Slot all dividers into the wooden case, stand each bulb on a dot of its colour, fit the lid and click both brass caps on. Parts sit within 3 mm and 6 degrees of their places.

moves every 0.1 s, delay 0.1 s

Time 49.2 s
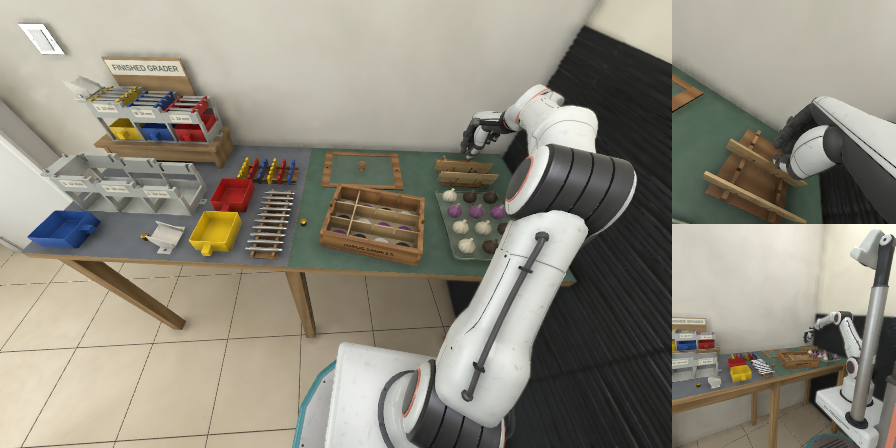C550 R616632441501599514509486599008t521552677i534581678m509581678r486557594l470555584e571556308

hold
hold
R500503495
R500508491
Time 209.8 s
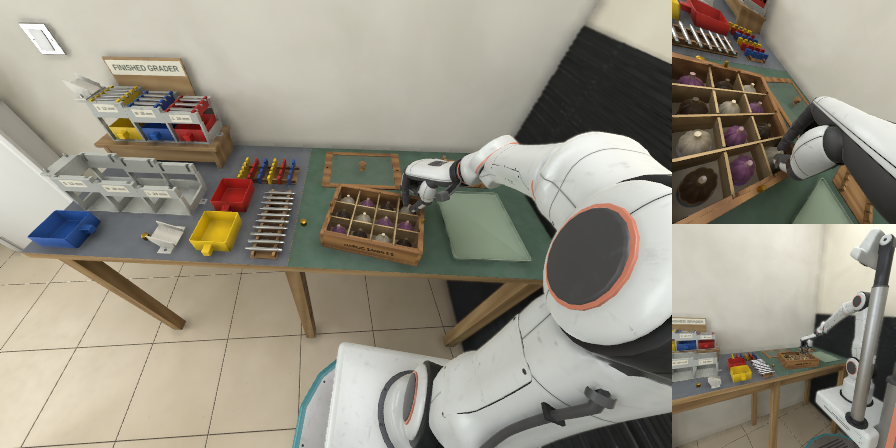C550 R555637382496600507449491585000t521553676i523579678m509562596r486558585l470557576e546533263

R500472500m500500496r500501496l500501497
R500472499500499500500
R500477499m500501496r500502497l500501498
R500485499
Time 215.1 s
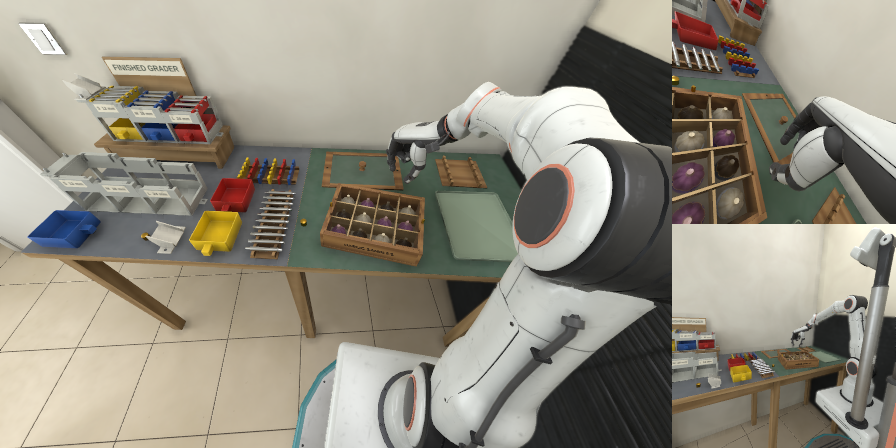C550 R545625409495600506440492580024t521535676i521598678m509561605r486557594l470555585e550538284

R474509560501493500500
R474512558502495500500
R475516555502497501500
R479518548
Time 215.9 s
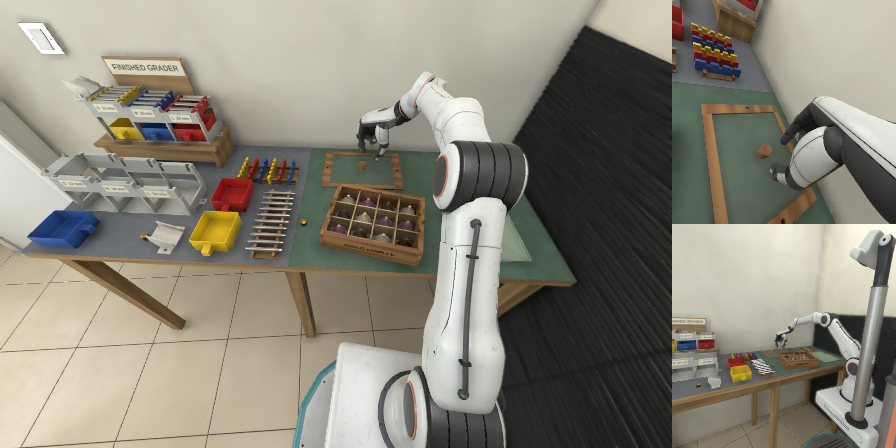C551 R528637446495600505433493574024t521535676i521598678m509562605r486557594l470555585e549562319

hold
hold
hold
hold
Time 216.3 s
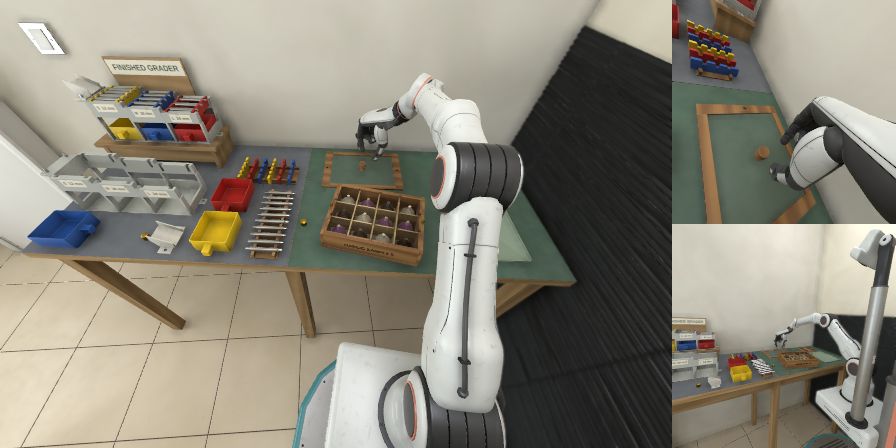C551 R528637447495600506433492574024t521535676i521598678m509562605r486557594l470555585e549562320

hold
R501499498
hold
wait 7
R496503496
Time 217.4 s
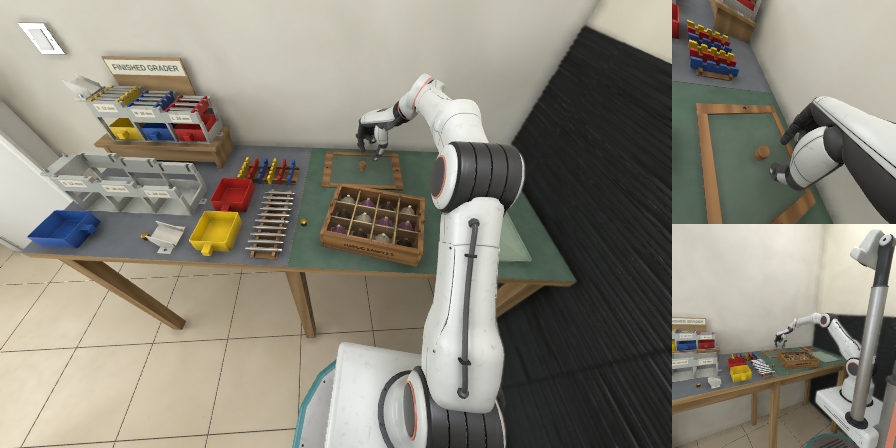C551 R528637447495600506434492574024t521535676i521598678m509562605r486557594l470555585e549561319

R491508493
R488513492
R489516492501500501500
R494517494
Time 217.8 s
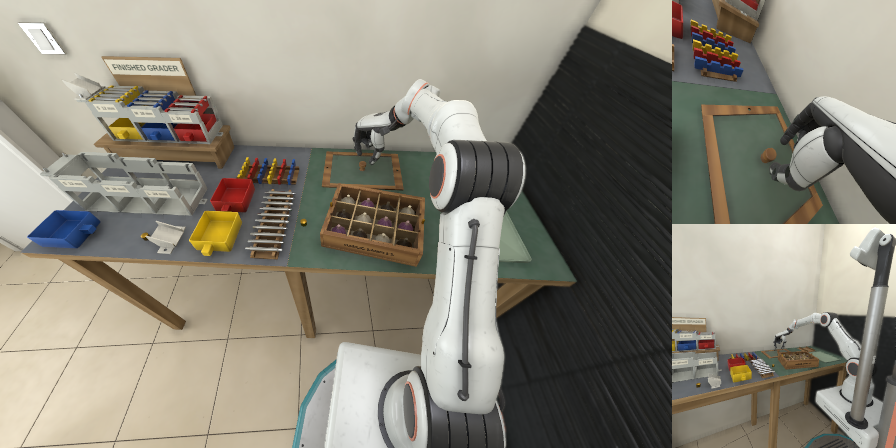C551 R524642444494600506434491574024t521535676i521598678m509562605r486557594l470555585e547559318

R498514497
R500506499
hold
hold
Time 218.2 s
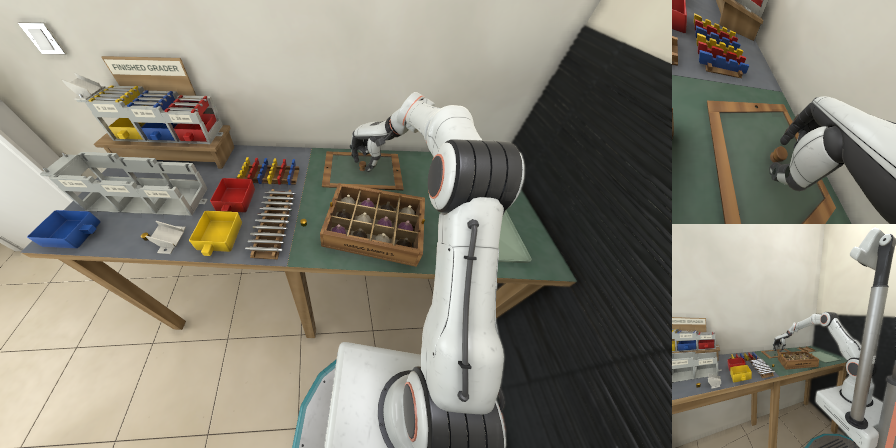C551 R523647444494600507434490574024t521535676i521598678m509562605r486557594l470555585e547560318

R501499499t501502500i500497500
Rt501504500i500495500
Ri500495500
Rt500503501i500495500
Rt500503501i500495500
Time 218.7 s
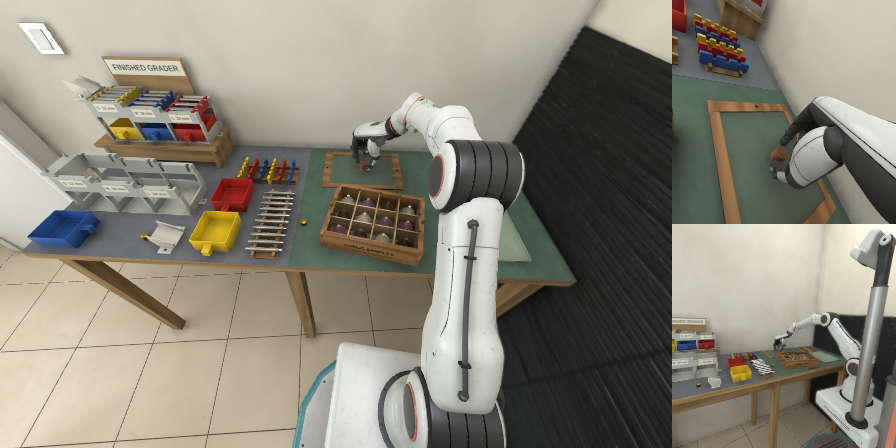C551 R523647444494600507434490574018t522539676i522594678m509562605r486557594l470555585e547560318

Rt500503500i500495500
Rt500505500i500494500
Rt499505500i500494500
Rt500505500i500499500
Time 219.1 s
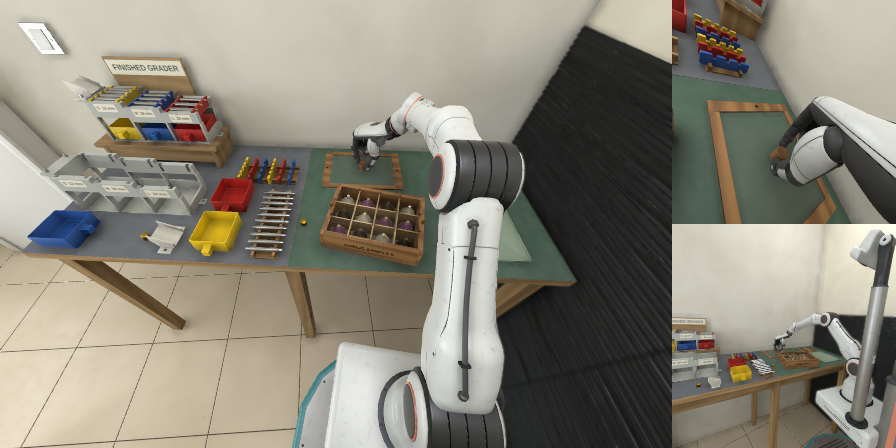C551 R523647444494600507434490574011t522542677i522588679m509562605r486557594l470555585e547560318

Rt500503499i501495499
Rt501508497i502490497m500500496r500501497l500501497
Rt501513496i502485495r500500496l501500496
Ri502485495m500500495r500500496l501501496
Rt501515496m500500495r500500496l501501496
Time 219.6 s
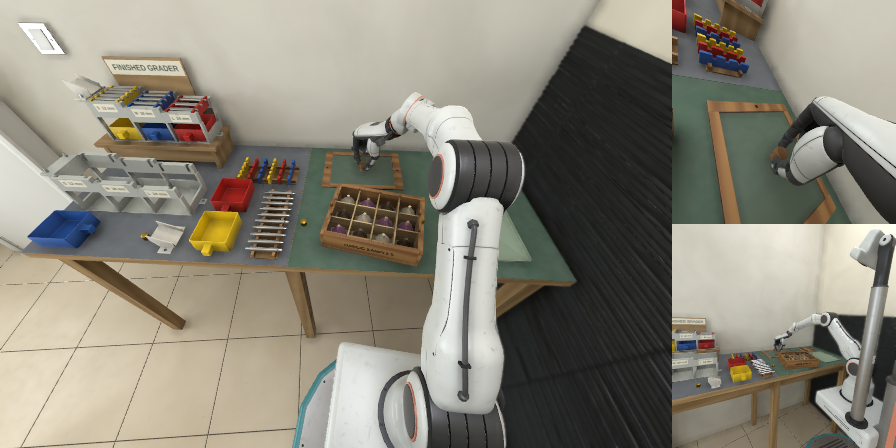C551 R523647444494600507434491574009t522543677i522586678m509562601r486557590l470556581e547560318

Rr500500496
Rm500500496r500501496l500501497
Rt501514496m500500496r500501496l500501497
R500498499
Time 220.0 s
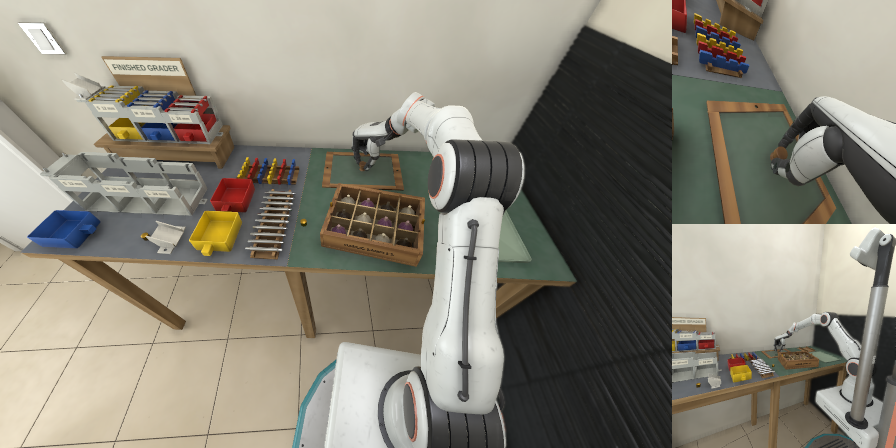C551 R523647444494600507434491574009t522544676i522586678m509562596r486558585l470558577e547560318

R500493499m500500496r499501496l500501497
R501485499m500500496r499501496l500501497
R501472499500500500500
R501462499t501515496m500501497r500502498l500501498
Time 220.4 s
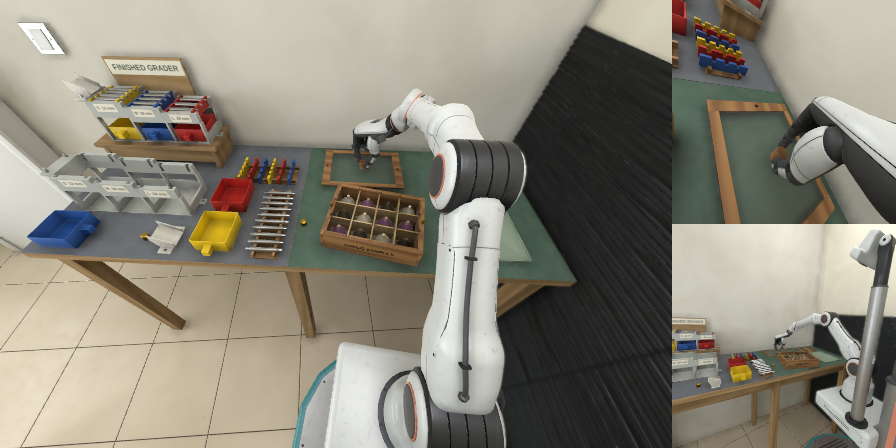C551 R523641443494600507434491574009t522543676i522586678m510562591r486559581l469559573e547558317

R500455499
R500454497
R501464489
R502479478500501500500
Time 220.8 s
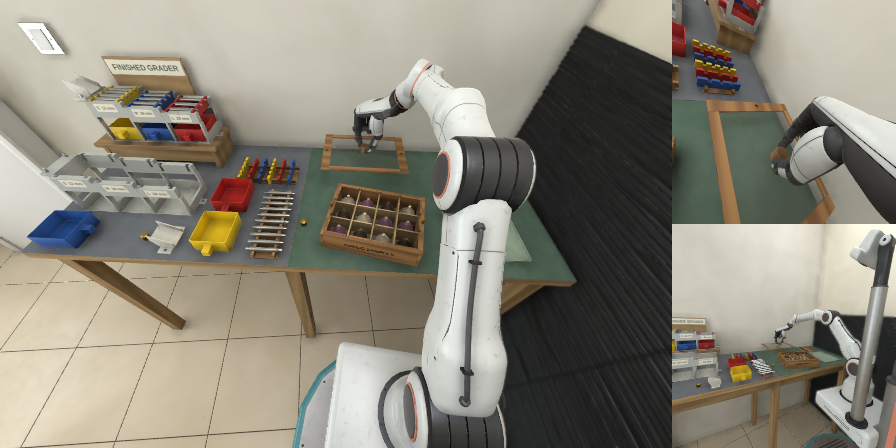C551 R523624442494600507434491574010t522543676i522586678m510563590r486560580l469560572e547555313

R503491464500503500500
R503495454500504500500
R503498448499504500500
R503499447499503500500
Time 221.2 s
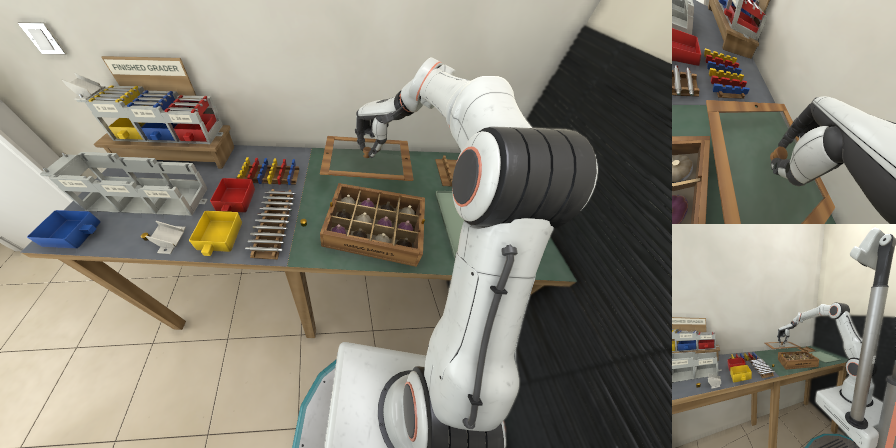C551 R524622424494599508438490578010t521543676i522586678m510563590r486560580l469560572e546542295

R504499447499503500500
R504498447499504500500
R503498448498504500500
R503499448498503499500
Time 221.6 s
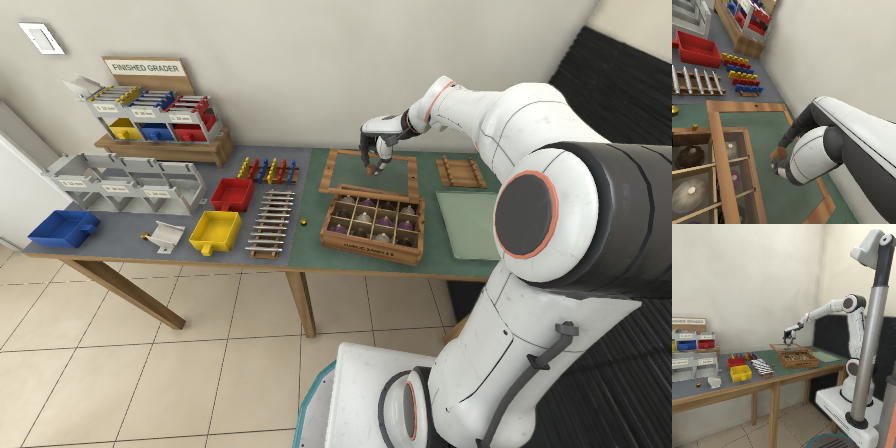C550 R526622402494599509443489581010t521543676i522586678m510563590r486560580l469560572e545534272

R503499448498503499500
R503499448499503500500
R503499451499503500500
R503499458498503500500
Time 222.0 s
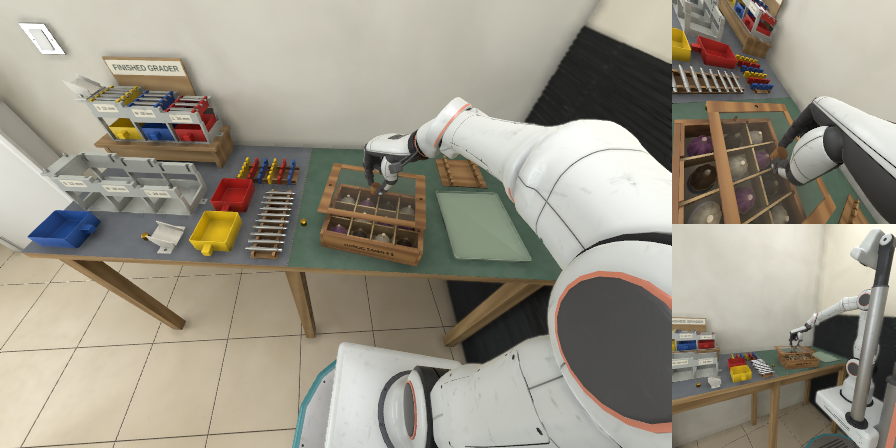C550 R527622380495599509447489584010t521543676i522586678m510563590r486560580l469560572e542532250

R502502473
R501506487
R501505496
hold
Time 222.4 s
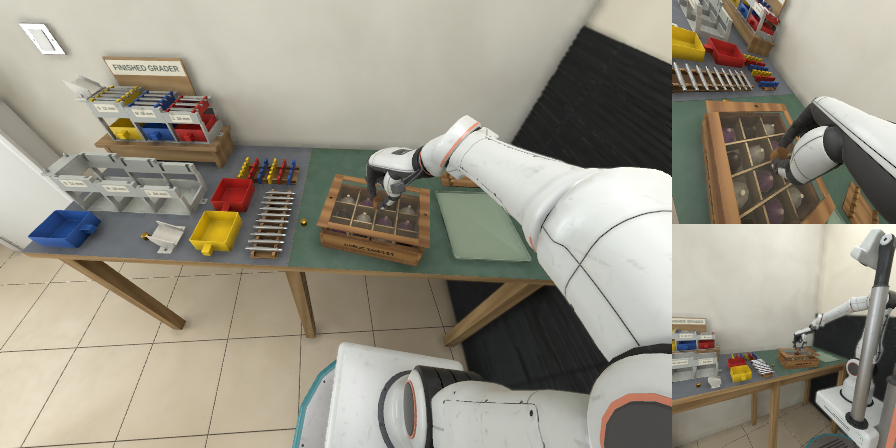C550 R527624372495600508448490585010t521543676i522586678m510563589r486560580l469560572e542533243

hold
hold
hold
hold
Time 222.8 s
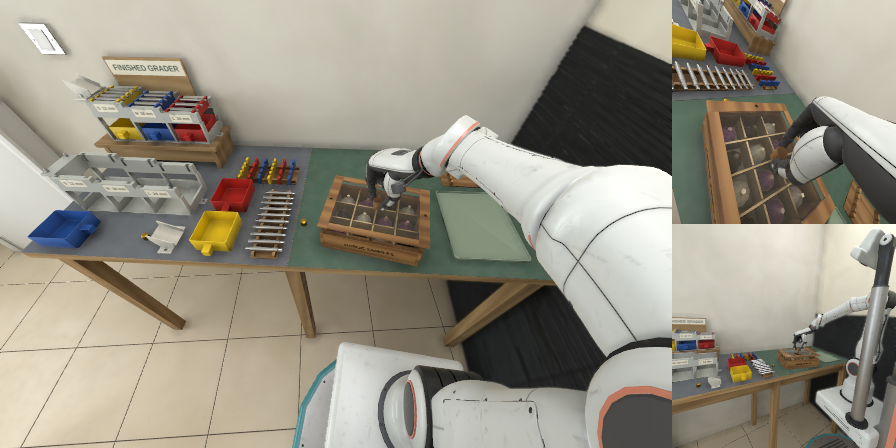C550 R527624372495600507448491585010t521543676i522586678m510563589r486560580l469560572e542533244

hold
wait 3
R500500499500501499500
R500501499
R500502499501501499500
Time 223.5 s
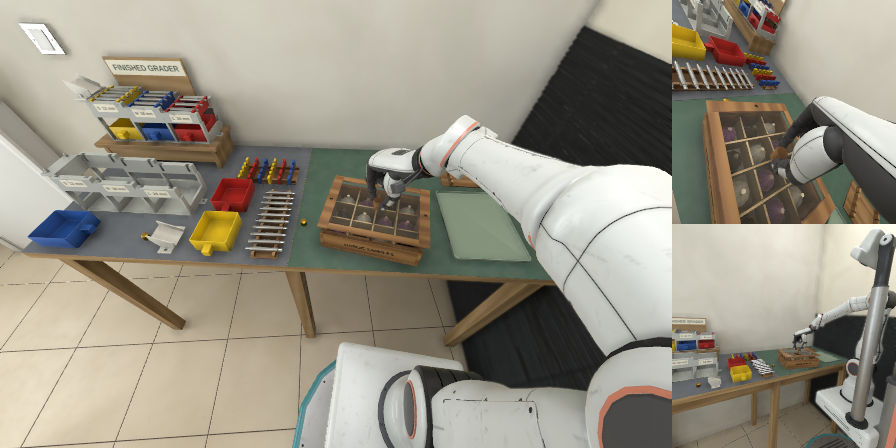C550 R527624372496600507449491585010t521543676i522586678m510563589r486560580l469560572e542533243

R500503499
R500502499t502515496r499501499
R500502499
R500503499
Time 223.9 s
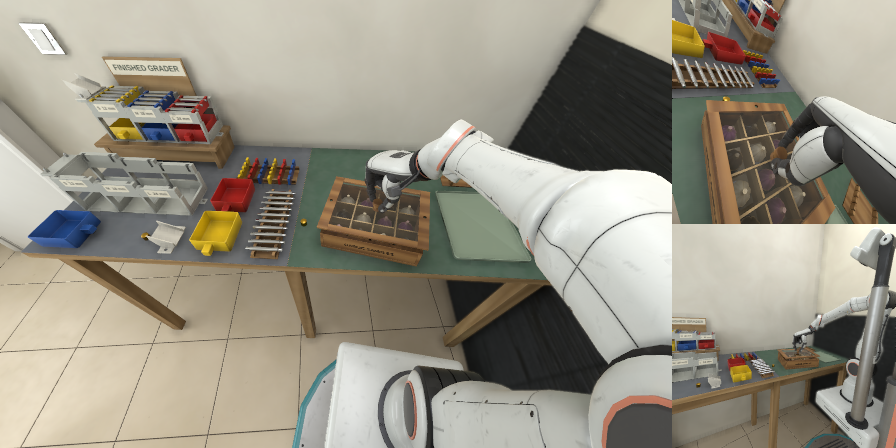C550 R527626372496600508449491586010t522543676i522586678m510563589r486561579l469560572e542533243

R500503499
R501503499
R501503500
hold
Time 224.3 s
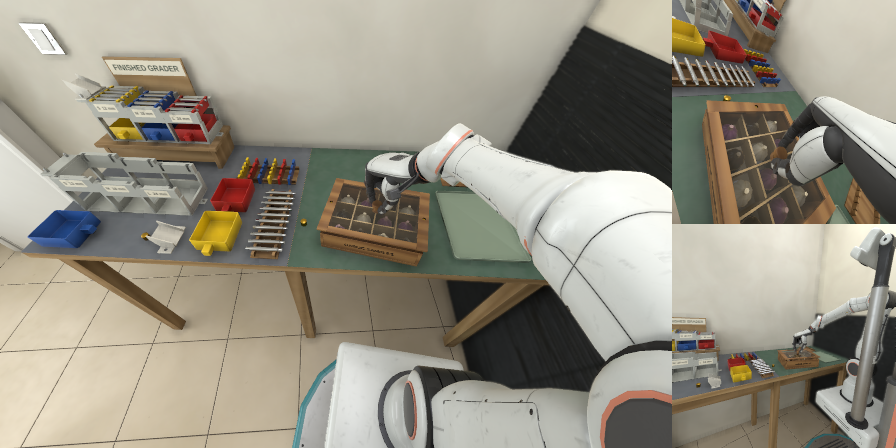C550 R527628372496600508449491586010t522543677i522586678m510563589r485561579l469560572e542533244

hold
hold
R500501499
R500503499
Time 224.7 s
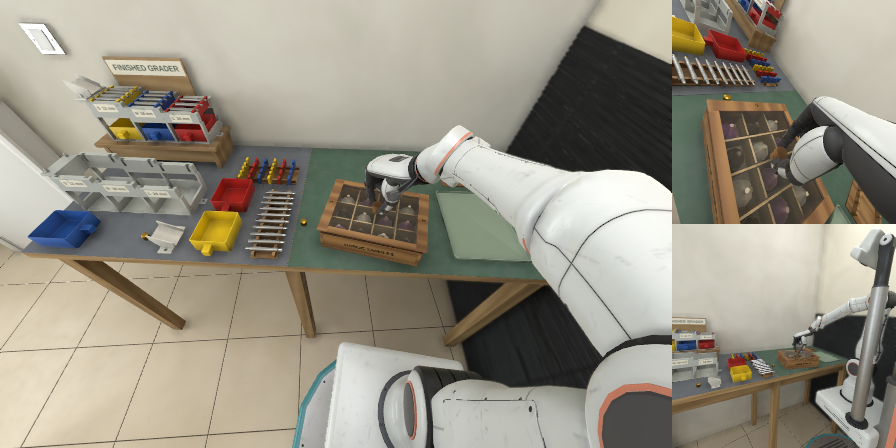C550 R527628372496600508449491586010t522543677i522586678m510563589r485561579l469560572e542533244

R501505499
R501504499
hold
R500500500
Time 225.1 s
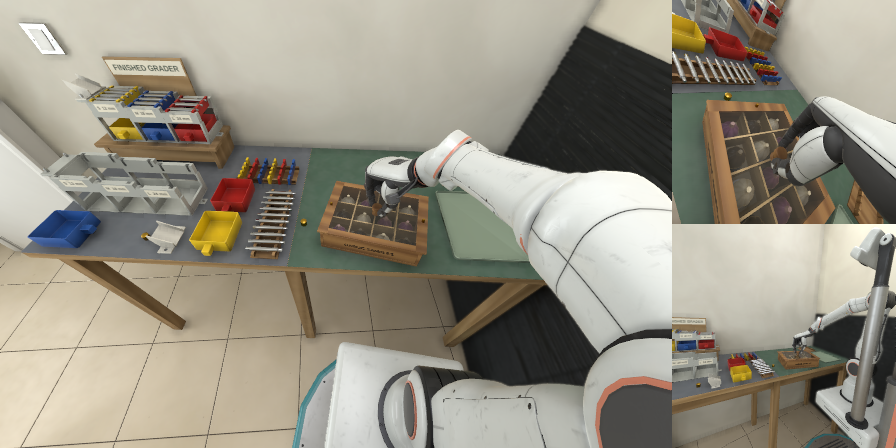C550 R527630372496600508449491586010t522543677i522586678m510563589r485561579l469560572e542532245

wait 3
R501500499t501507498i501493498
Rt500499500i500499500
Ri500501500
Rt500498500i500501500
Rt500498500i500502500
Rt500497500i499502500
Rt500493500i499510499m500500503r500498505l501498505
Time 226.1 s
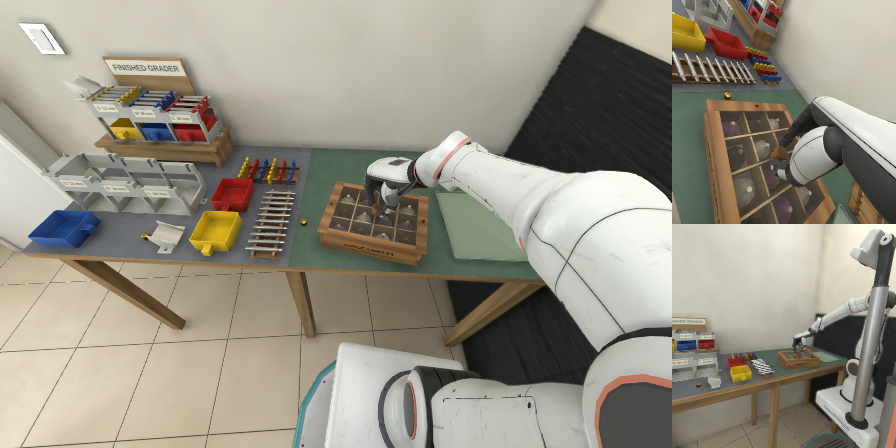C550 R527630372496600508449491586015t522540677i522589678m510563589r485561579l469560572e542532245

Rt500495500m499498510l500498504
Ri500506500m499500508r500498510l501497508
Rm500500504r500499507l500499505
R500496500m500500503r500500505l500501504
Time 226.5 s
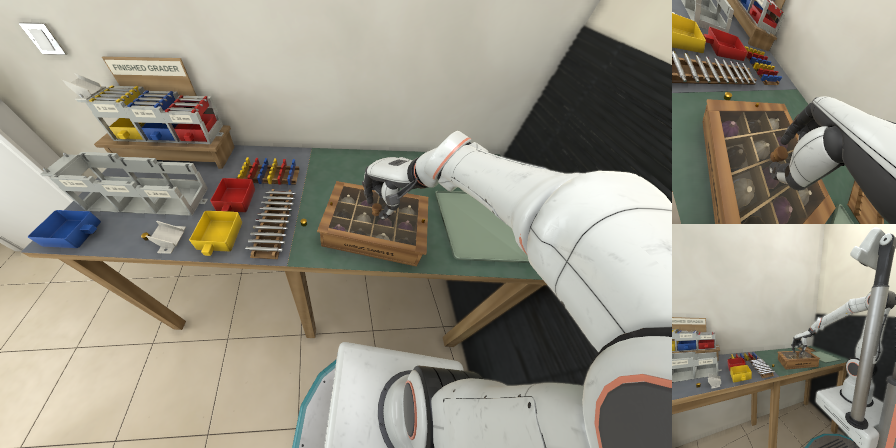C550 R527630372496600508449491586024t521535677i521599678m509563598r485558589l469556580e542532245

R500490500m500500503r500500503l501500502
R499484499500501500500m500500503r500500503l501500502
R497480499m500500503
R488483501499503499500m500500503r500499502l501500502
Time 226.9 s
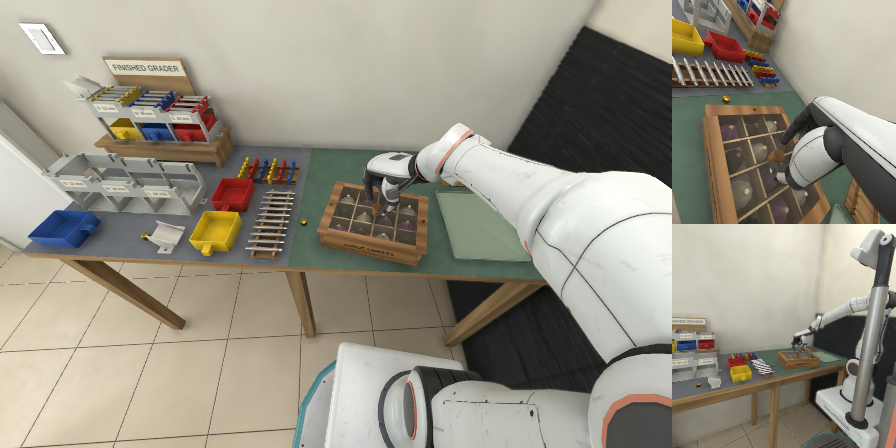C550 R527624372496600508450491586024t521535677i521598678m509562601r486558592l469557582e542533242

R475492502498506498500m499500503
R466498502498508497500m499500503l501499501
R463498503499509497500l500499501
R463498503499509497500m500500502
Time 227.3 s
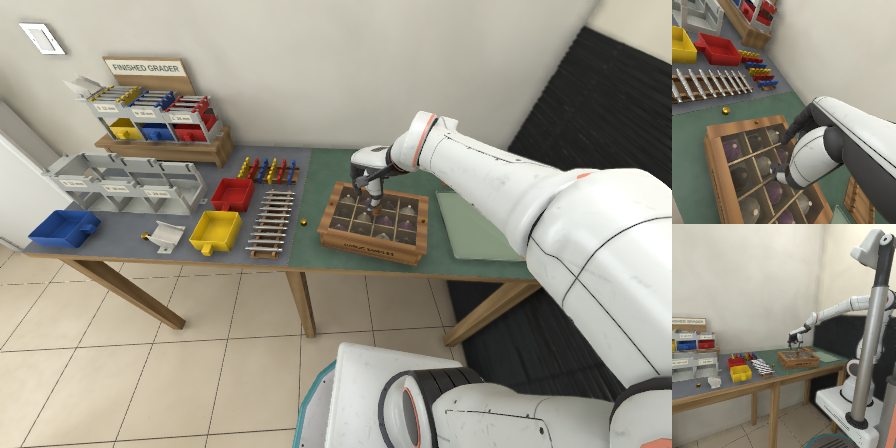C550 R514622373502600505460496591023t521535677i522598678m509561604r486557594l470556584e544533242

R463499503499509498500
R462500503499509498500
R460499503499510497500
R459499504499510497500
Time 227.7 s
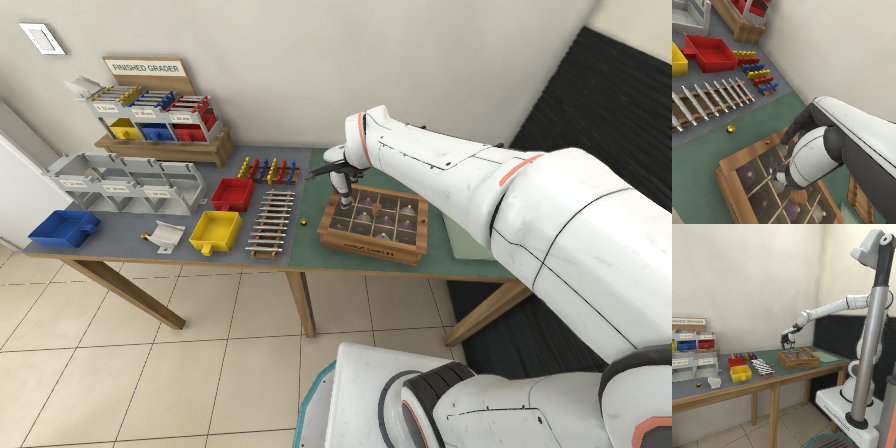C550 R497622374507600502473500596023t521535677i522598678m509561605r486557594l469556584e545532249

R458499504499510497500
R457501504498511497500
R465509503499509498500
R478520502499505499500
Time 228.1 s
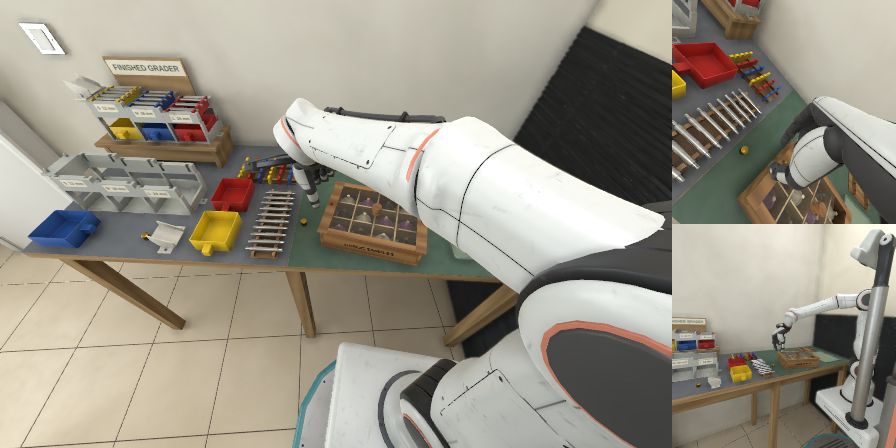C550 R479624375512599498488503599023t521535677i522598678m509561605r486557594l469556584e538532261

R491531500
R499538500
R501532499
R502522499
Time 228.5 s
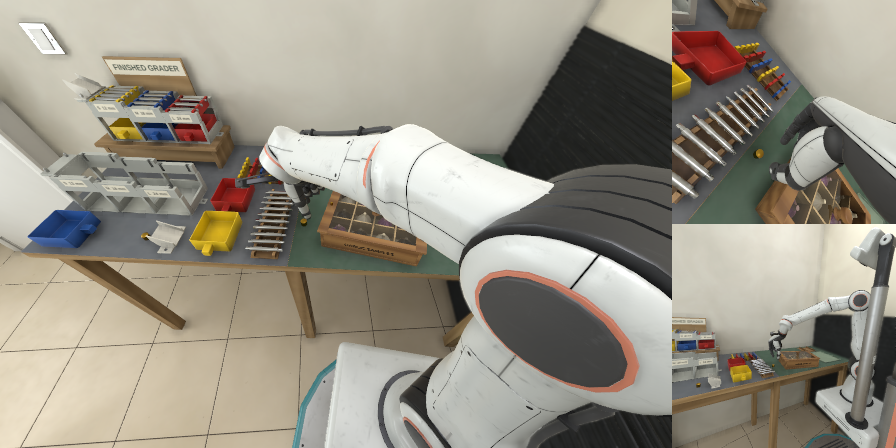C550 R477638375513599497490504599023t521535677i522598678m509561605r486557594l469556584e534533267

R502509499
R502504499
hold
hold
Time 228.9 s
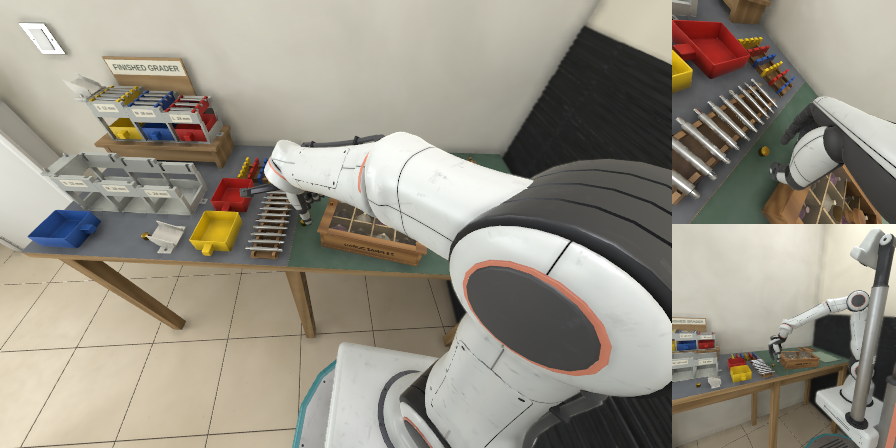C550 R477641375512599498489504599023t521535677i522598678m509561605r486557594l469556584e533534268

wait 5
R496504499
R492510499500501500500
R490515500
R492516500501500500500
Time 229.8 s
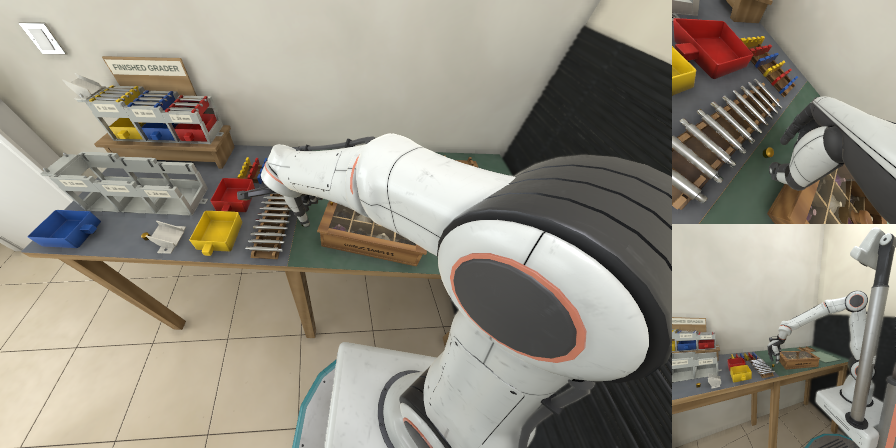C550 R474645376512599497490504599023t521535677i522598678m509561605r486557594l469556584e531534270

R496515499
R500512499
R501507499500500500500
hold
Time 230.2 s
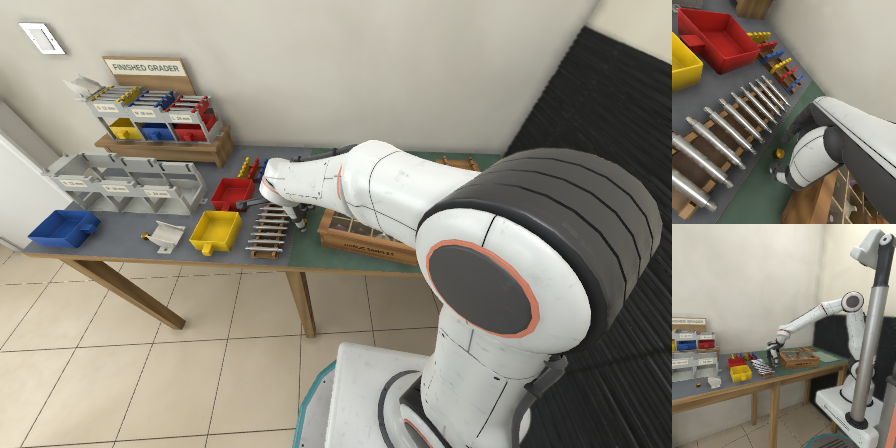C550 R473650376512599498490503599023t521535677i522598678m509561605r486557594l469556584e529535272

hold
Rt500503500i500497500
Rt500505500i500495500
hold
Rt500504500i500494500
